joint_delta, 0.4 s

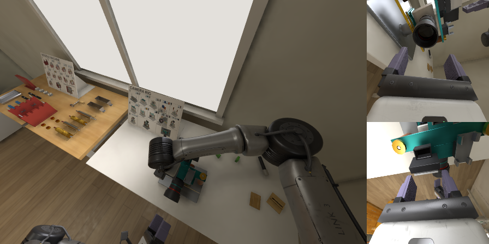R joints 91 3 -100 108 -92 81 122, 362 96 272, 0 0 -100, -28 -96 0, 58. L joints 7 44 -100 129 -89 -77 -25, 191 94 140, 94 -34 -4, -14 -48 87, 82. Torso joints 460. Base. Camera 233 12 781, 59 9 -80, 16 -99 0

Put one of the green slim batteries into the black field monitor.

R538614530596536524477490 B500500500
